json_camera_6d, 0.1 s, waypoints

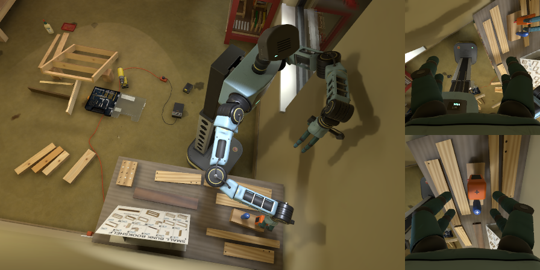R 309 399 1141, -7 39 92, -34 86 -39, 69, tips 19 -43 131, 19 42 131, -19 42 131, -19 -42 131. L 444 6 994, -8 40 91, -60 71 -36, 112, tips 19 66 131, 19 -66 131, -19 -66 131, -19 66 131. Base. Camera 1441, 8 -40 -91
{"right": {"position": [0.309, 0.399, 1.141], "rotation": [0.939, 0.337, -0.068, -0.336, 0.859, -0.387], "gripper": 0.069, "thumb": [0.019, -0.043, 0.131], "index": [0.019, 0.042, 0.131], "middle": [-0.019, 0.042, 0.131], "ring": [-0.019, -0.042, 0.131]}, "left": {"position": [0.444, 0.006, 0.994], "rotation": [0.796, 0.577, -0.182, -0.600, 0.712, -0.364], "gripper": 0.112, "thumb": [0.019, 0.066, 0.131], "index": [0.019, -0.066, 0.131], "middle": [-0.019, -0.066, 0.131], "ring": [-0.019, 0.066, 0.131]}, "base": [0.000, 0.000, 0.000]}

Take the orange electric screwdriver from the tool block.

{"right": {"position": [0.321, 0.410, 1.144], "rotation": [0.978, 0.209, -0.005, -0.192, 0.893, -0.407], "gripper": 0.070, "thumb": [0.019, -0.043, 0.131], "index": [0.019, 0.043, 0.132], "middle": [-0.019, 0.043, 0.132], "ring": [-0.019, -0.043, 0.132]}, "left": {"position": [0.444, 0.006, 0.994], "rotation": [0.796, 0.577, -0.182, -0.600, 0.712, -0.365], "gripper": 0.112, "thumb": [0.019, 0.066, 0.131], "index": [0.019, -0.066, 0.131], "middle": [-0.019, -0.066, 0.131], "ring": [-0.019, 0.066, 0.131]}, "base": [0.000, 0.000, 0.001]}
